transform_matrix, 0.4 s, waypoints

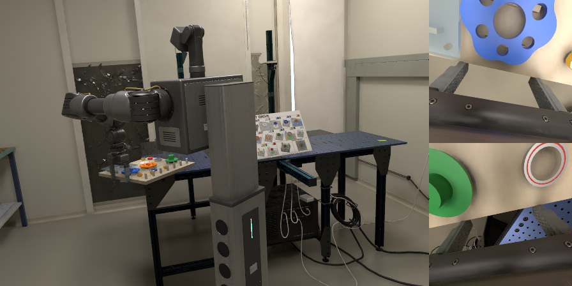R 544 -244 96, 0 -2 -100, 100 8 -1, 101. L 515 125 95, 0 2 -100, -100 -8 0, 102. Base. Camera -935 989 574, 67 -72 -20, -74 -67 -7
right matrix: -0.082 0.997 -0.005 0.544 0.996 0.082 -0.024 -0.244 -0.023 -0.007 -1.000 0.096; gripper: 0.101
left matrix: 0.082 -0.997 -0.003 0.515 -0.996 -0.082 0.022 0.125 -0.022 0.001 -1.000 0.095; gripper: 0.102
base: 0.000 0.000 0.000

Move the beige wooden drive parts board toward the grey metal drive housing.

right matrix: -0.091 0.996 0.000 0.543 0.995 0.091 0.031 -0.223 0.031 0.003 -1.000 0.103
left matrix: 0.098 -0.995 0.011 0.515 -0.994 -0.098 -0.040 0.104 0.041 -0.007 -0.999 0.103
base: 0.015 0.000 -0.038
